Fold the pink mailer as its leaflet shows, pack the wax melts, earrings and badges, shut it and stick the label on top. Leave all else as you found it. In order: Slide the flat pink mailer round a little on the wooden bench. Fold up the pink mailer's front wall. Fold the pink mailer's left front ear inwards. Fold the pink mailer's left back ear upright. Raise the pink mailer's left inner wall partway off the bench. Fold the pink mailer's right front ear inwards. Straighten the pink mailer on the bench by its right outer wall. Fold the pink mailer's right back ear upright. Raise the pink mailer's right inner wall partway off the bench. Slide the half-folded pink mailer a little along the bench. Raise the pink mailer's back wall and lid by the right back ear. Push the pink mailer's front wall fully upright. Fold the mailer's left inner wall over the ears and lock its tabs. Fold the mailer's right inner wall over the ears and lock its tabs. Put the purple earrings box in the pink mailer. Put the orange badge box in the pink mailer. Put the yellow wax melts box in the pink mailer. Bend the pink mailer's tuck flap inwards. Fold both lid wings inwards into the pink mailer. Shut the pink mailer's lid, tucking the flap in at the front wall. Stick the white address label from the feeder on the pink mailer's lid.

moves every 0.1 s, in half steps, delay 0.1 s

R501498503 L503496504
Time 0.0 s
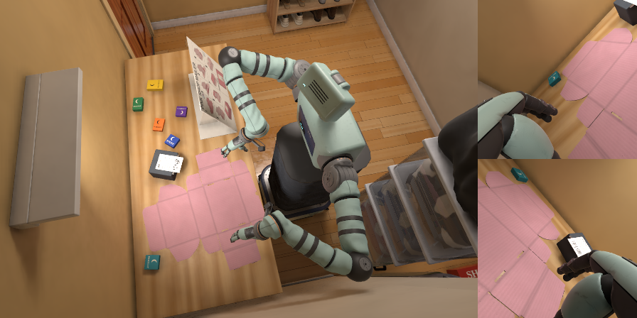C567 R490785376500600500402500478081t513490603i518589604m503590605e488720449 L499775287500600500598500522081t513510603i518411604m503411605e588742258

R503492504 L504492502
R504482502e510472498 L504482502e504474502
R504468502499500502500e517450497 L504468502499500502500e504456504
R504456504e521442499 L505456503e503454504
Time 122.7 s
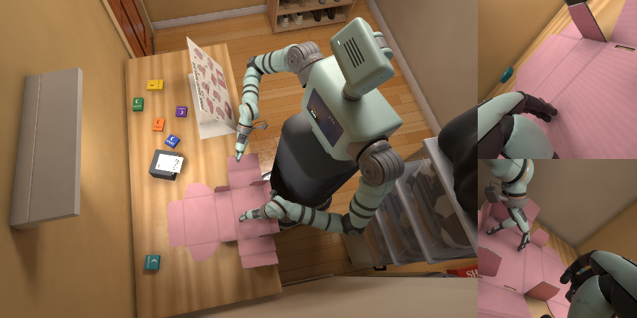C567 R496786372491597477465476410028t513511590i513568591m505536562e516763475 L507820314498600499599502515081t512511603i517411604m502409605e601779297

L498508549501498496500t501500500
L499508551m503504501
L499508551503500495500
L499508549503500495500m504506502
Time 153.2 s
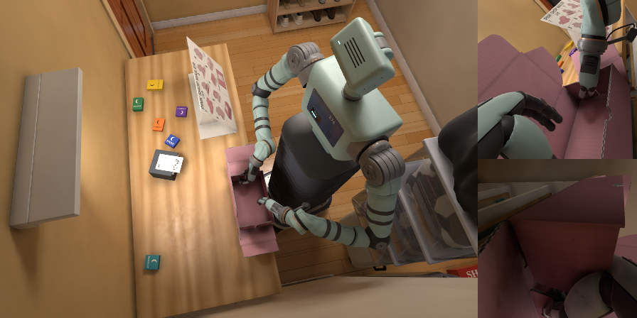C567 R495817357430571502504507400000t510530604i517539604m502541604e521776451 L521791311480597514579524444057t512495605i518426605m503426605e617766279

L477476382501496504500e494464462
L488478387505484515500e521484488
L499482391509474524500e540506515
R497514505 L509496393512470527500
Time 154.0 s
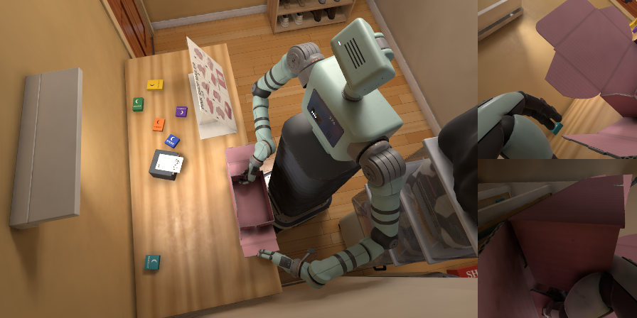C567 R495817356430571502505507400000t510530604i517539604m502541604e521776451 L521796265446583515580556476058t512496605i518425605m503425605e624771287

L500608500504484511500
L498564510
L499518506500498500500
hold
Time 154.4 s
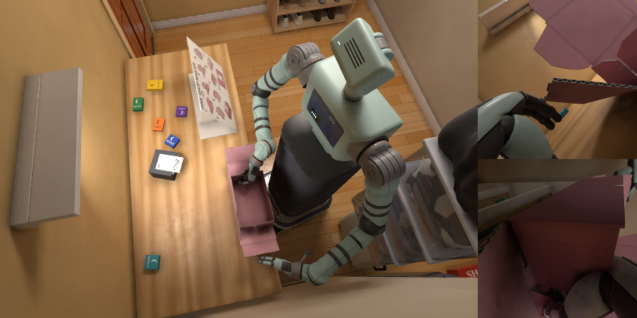C567 R495817356430571502505507400000t510530604i517539604m502541604e521776451 L521810265441580513578560483058t512496605i518425605m503425605e620777296

hold
hold
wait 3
L497488516501498504500
L494476529502502511500t501501500m500499500
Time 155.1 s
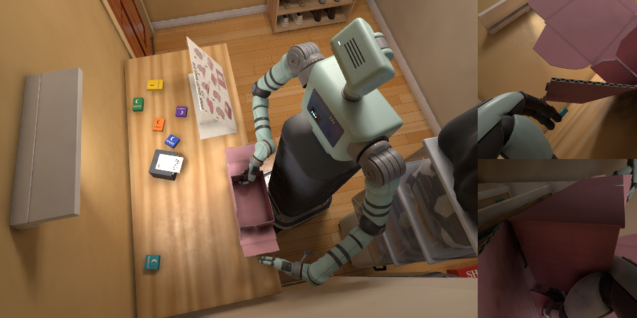C567 R495817356430571502505507400000t510530604i517539604m502541604e521776451 L521810266440579513577561484058t512496605i518425605m503425605e621778297

L488464534504522511500
L484458537504542509500t500502500i500498500m500498500
L481460541504550509500m500499500
L480464543505554507500t500502500m500498500
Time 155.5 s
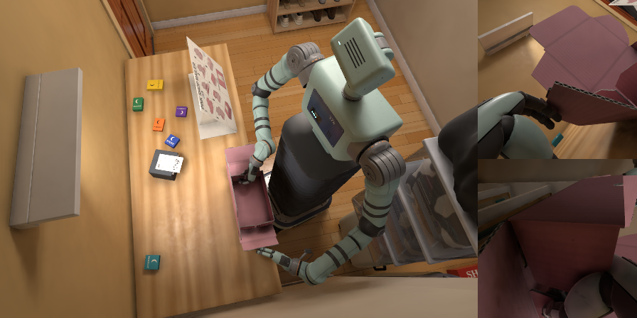C567 R495817356430571502505507400000t510530604i517539604m502541604e521776451 L518802275440574531566568467061t513497605i518424605m503424605e617776292

L477470550503556505500
L475478558503552503500i500499500
L478486565503534503500
L483492568503514503500i500498500
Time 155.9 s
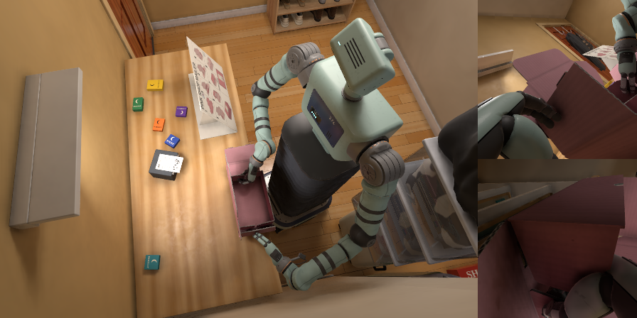C567 R495817356430571502505507400000t510530604i517539604m502541604e521776451 L514797286451571551549571449063t513498605i518424605m503423605e607772286

L488496565502508502500
L487502559500508500500t500499500i500500499m500501500
L487510550498508498500t500497500i500503500
L487514542497510497500t500491500i500506500m500504500
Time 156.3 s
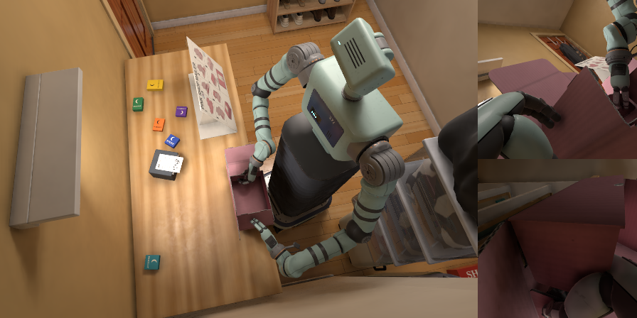C567 R495817356430571502505507400000t510530604i517539604m502541604e521776451 L511798300455570555545571446061t513498605i517425605m503423605e605775290

L487520532487514495500t501480499i500513500m500508499
L487524524475516491500t501478498i500514499m500509499
L488524516465524490500t501488499i500509500m500504500
L489526514457530493500t501494499m500504500
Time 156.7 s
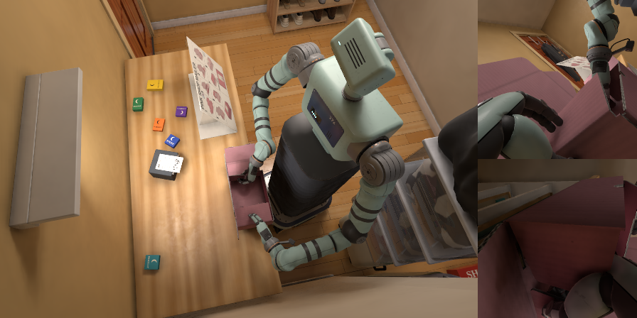C567 R495817356430571502504507400000t510530604i517539604m502540604e521776451 L510802305466581548540559429040t512485604i517433605m503431605e599773287

L489528514450530495500t501500500i501502500m500501500
L489528512447526497500
L492526508451518499500t501499500i501500500
L495524505454510504500t501493500i500504500m500504500
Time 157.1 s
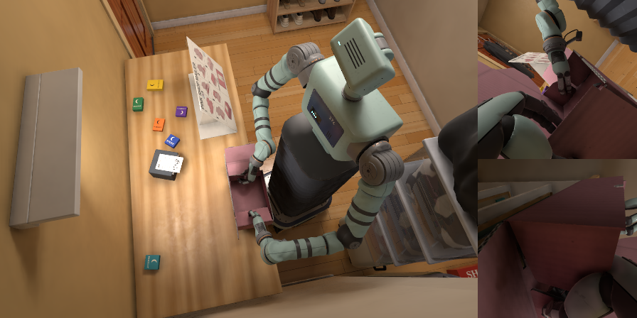C567 R495817357430571502504507400000t510530604i517539604m502540604e521776451 L508809306474595520525527407041t512487604i518434605m503433605e594770284

L494522501459504507500
L494518499467500509500i500505500
L495514497477500513500t500493499i500506499m500504500
L495512497484500515500t500492498i500507499m500504500
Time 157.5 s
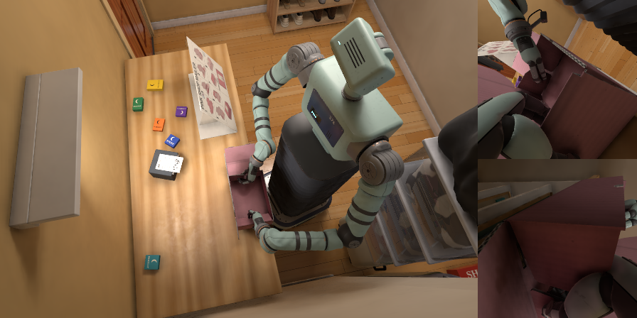C567 R495817357430571502504507400000t510530604i517539604m502540604e521776451 L507813305467594496522504403032t513482604i518438605m503437605e596771285

L497508495491502514500t500492498i500507499m500504500
L497506493495502513500t500491498i500506499m500504499e515512516
L495504493497502514500t500492498i500507499
L495502493497500514500t500491499i500509499m500504500
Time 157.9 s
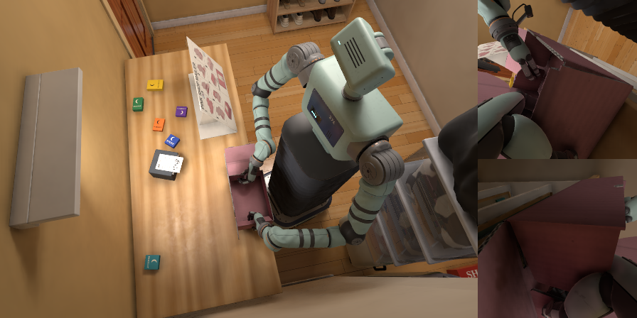C567 R495817357430571502504507400000t510530604i517539604m502541604e521776451 L507814304457590492521502402024t513477603i518440605m503441604e599774288

L494500490497500512500t500491498i499510498m500504499
L494498490498500508500t500491498i499512498m500505499
L494496490t500490497i499513497m500506498
L496496489500500502500t500490497i499514496
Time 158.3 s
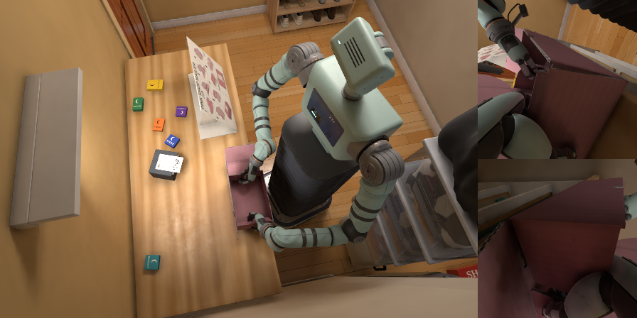C567 R495817357430571502504507400000t510530604i517539604m502540604e521776451 L506814303452587491520501402021t513474603i518440605m503441605e601775289

L498496489t500489497i499515496m501507498
L498496491i499516496
L498496491t501489497m501508498
Lt501488496i499517495m500508497
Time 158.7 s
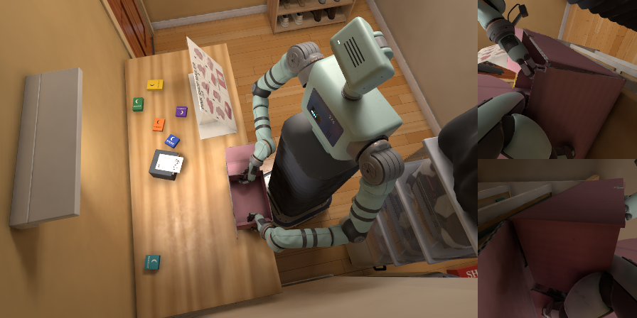C567 R495817357430571502504507400000t510530604i517539604m502540604e521776451 L506813303451587491520501402018t513472603i518441605m504442605e601774289

Lm500509497
Lt501487495i499518494
Lt501486495i499519494
Lm500510497
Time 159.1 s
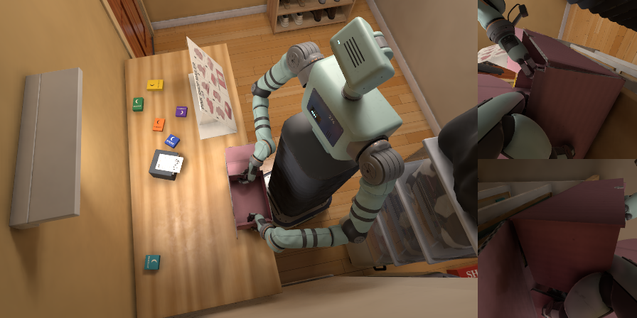C567 R495817357430571502504507400000t510530604i517539604m502540604e521776451 L506813303451587491520501402017t513472603i519441605m504442605e601774289

Lt501485494i498520493m500510496
Lt502484494
Lt502483493i498520493m500510496
Li499521493
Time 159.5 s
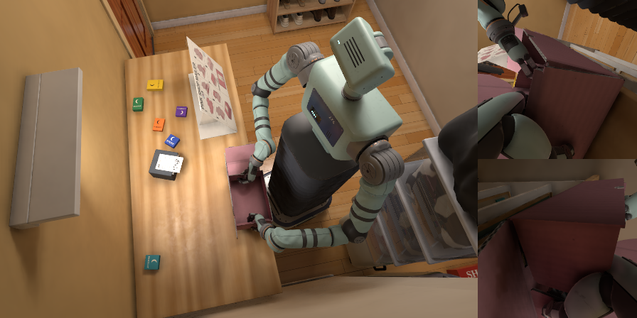C567 R495817357430571502504507400000t510530604i517539604m502540604e521776451 L506813303451587491520501402016t513471603i518442605m504443605e601774289

Lt502482492i499521492m500511495
Li499521492
hold
hold
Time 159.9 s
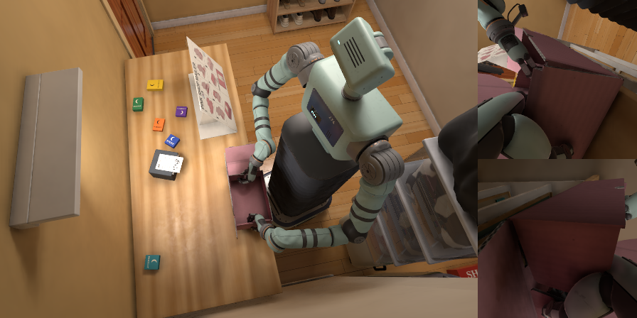C567 R495817357430571502504507400000t510530604i517539604m502540604e521776451 L506814302451587491520501402014t512470602i519443605m503443604e601774289

hold
hold
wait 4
L497502495504502501500
L497512495510506502500
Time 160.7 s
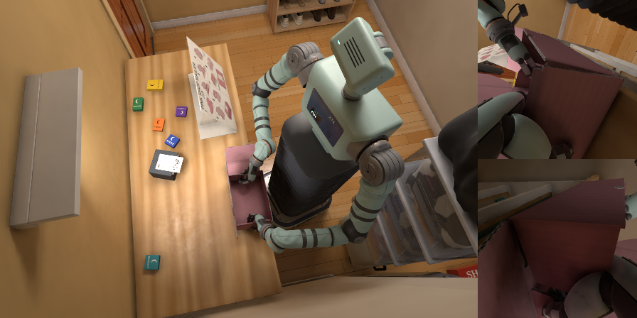C567 R495817357430571502504507400000t510530604i517539604m502540604e521776451 L506814302451587491520501402014t512470602i519443605m503444604e601774289

L495518497514508503500
L495522497514510501500
L494520499512508501500t504483493
L494514499t505480491i498514495m501504499
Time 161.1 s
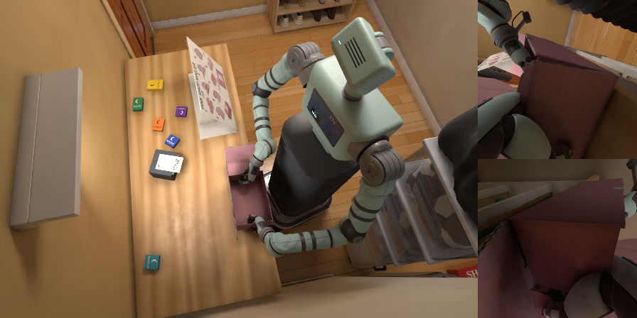C567 R495817357430571502504507400000t510530604i517539604m502540604e521776451 L506816302449586501514510402010t511470602i518448604m503447602e599774289

hold
L494516499
hold
L494514499
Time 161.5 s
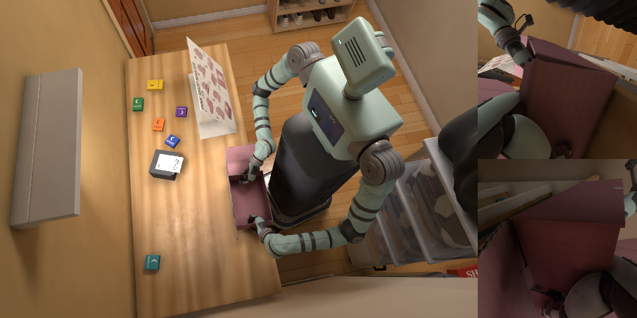C567 R495817357430571502504507400000t510530604i517539604m502541604e521776451 L506816302449586503514511402010t511471602i516448604m504448603e599774289

hold
hold
L494518501506504501500t504483494i501511496m500503499
L493522503510506502500t504486496i501509497m500502500
L493524505513508505500t504488496i500507497m500501500
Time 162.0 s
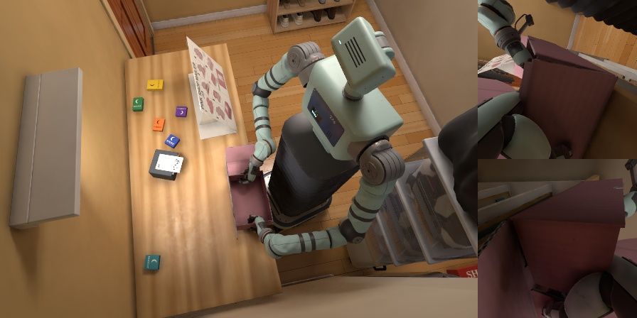C567 R495817357430571502504507400000t510530604i517539604m502541604e521776451 L506816302450586503514512402011t510471602i517448604m504448603e599774289

L492524507513510505500t504488496i500506498
R496516499 L493526505t504488496i500504498m500499500
Lt504487497i500503499
Lt504487497
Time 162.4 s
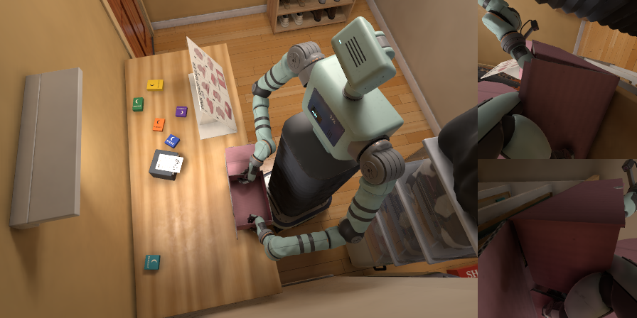C567 R495817357430571502504507400000t510530604i517539604m502541604e521776451 L506816303449586509510517402014t510476603i518450603m504448603e597774289

Lt504487497
L494528499502502502500t504487497i500502500
L495528493491496502500m500499501
L497526487484492500500
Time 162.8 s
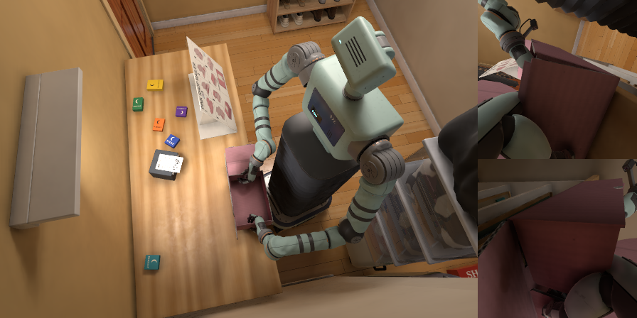C567 R495817357430571502504507400000t510530604i517539604m502541604e521776451 L506816303450587505513513402014t510475603i517450603m504447603e598774289

L497526485480490500500t504486497i500506499m500503500
L498524483482490500500
L498524483485492501500
L499522485489494502500t502492498i499507498m500503500
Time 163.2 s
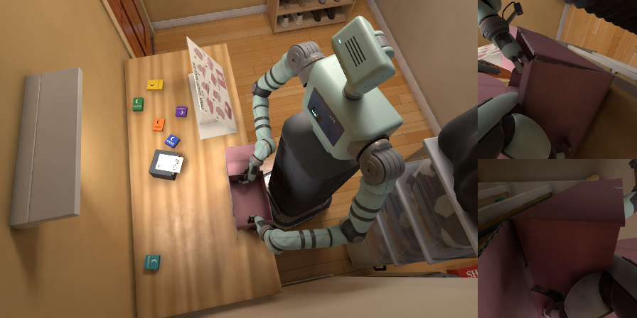C567 R495817357430571502504507400000t510530604i517539604m502541604e521776451 L506817301453588488521498402005t512467602i518449604m504448604e600774289

L499522485
hold
hold
hold
L496524491505504505500
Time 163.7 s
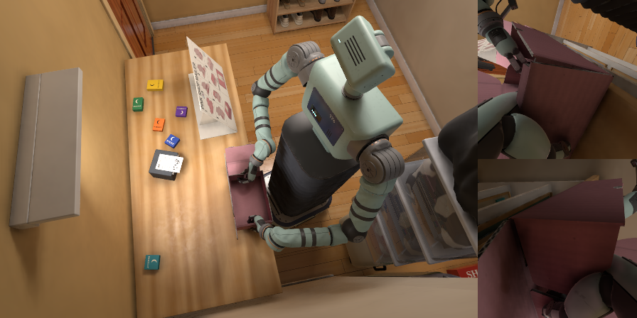C567 R495817357430571502504507400000t510530604i517539604m502541604e521776451 L506817301454587485522496403005t511466602i517449605m504448605e600774289

L495526497511508506500
L496528501513508505500t503491497i500509497m500505498
L493528503513508505500m500504499
R496518499 L494526501511508506500
